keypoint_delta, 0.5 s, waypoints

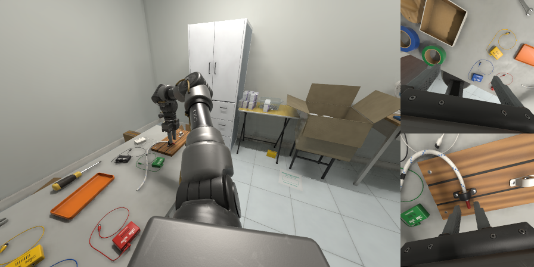R -167 423 716, 0 100 0, 41 0 91, 28. L -470 195 -4, 0 100 0, 14 0 99, 110. Base. Head -82 28. Camera 1266, 0 47 88, 100 0 0

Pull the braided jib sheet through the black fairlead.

R503525501497501496501501504 L500500501500500499500500499 B500500500
